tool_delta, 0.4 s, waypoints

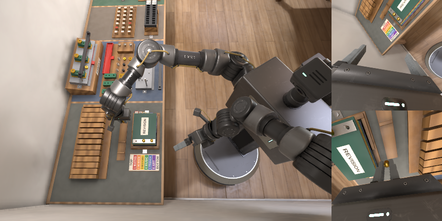R -259 972 345, 0 100 0, -100 0 1, 15. L 59 778 177, -60 78 -15, 68 61 41, 110. Base. Camera 1063, -3 92 38, 100 3 0

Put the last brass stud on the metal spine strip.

R590439485500500500485 L499500500500499499500 B500500500
